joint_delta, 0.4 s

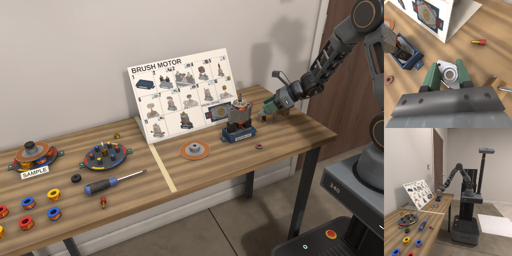R joints 96 27 125 100 43 35, 140 -458 64, 62 -51 -60, -64 -77 -1, 35. Torso joints 433. Base. Camera 777 345 634, -29 -78 -56, -92 39 -6

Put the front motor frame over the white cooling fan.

R500478503480497528465 B500500500
